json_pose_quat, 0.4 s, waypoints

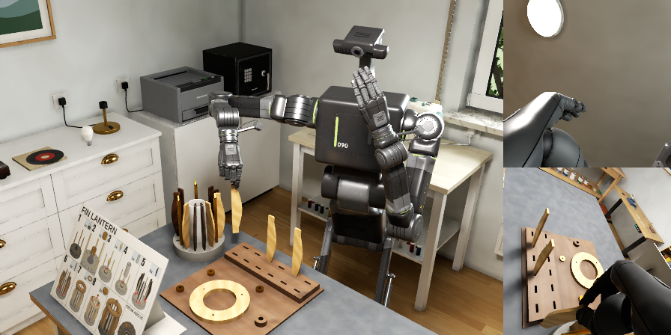R 324 -332 1095, 2 1 -100, 86 51 2, 0, tips 15 39 124, 17 55 125, 6 46 63, -10 42 56, -22 42 51. L 220 38 1453, -58 -62 53, -64 -4 -76, 96, tips 15 12 123, 21 -106 124, 4 -106 125, -13 -107 122, -28 -104 102. Base. Camera 1669 294 1885, -83 -35 -44, -39 92 0
{"right": {"position": [0.324, -0.332, 1.095], "rotation": [0.008, 0.497, 0.868, 0.007], "gripper": 0.000, "thumb": [0.015, 0.039, 0.124], "index": [0.017, 0.055, 0.125], "middle": [0.006, 0.046, 0.063], "ring": [-0.010, 0.042, 0.056], "little": [-0.022, 0.042, 0.051]}, "left": {"position": [0.220, 0.038, 1.453], "rotation": [0.498, -0.073, -0.482, 0.717], "gripper": 0.096, "thumb": [0.015, 0.012, 0.123], "index": [0.021, -0.106, 0.124], "middle": [0.004, -0.106, 0.125], "ring": [-0.013, -0.107, 0.122], "little": [-0.028, -0.104, 0.102]}, "base": [0.000, 0.000, 0.000]}

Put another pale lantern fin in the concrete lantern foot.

{"right": {"position": [0.257, -0.400, 1.096], "rotation": [0.003, 0.196, 0.980, 0.009], "thumb": [0.016, 0.048, 0.121], "index": [0.018, 0.044, 0.122], "middle": [0.006, 0.045, 0.063], "ring": [-0.010, 0.041, 0.057], "little": [-0.022, 0.042, 0.050]}, "left": {"position": [0.219, 0.038, 1.454], "rotation": [0.498, -0.072, -0.481, 0.717]}}
